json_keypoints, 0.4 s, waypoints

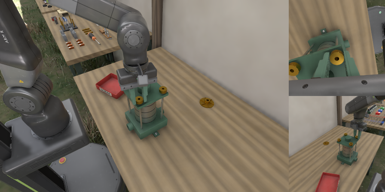R 373 -227 218, 0 0 -100, -98 21 0, 27. Camera 206 -574 604, 34 63 -70, 86 -51 -4
{"arm": {"points": [373.3, -226.4, 338.1, 395.8, -231.6, 218.1, 350.0, -221.8, 218.2]}}

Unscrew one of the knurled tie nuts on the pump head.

{"arm": {"points": [373.3, -226.5, 338.8, 380.5, -219.5, 218.8, 366.0, -233.4, 218.8]}}
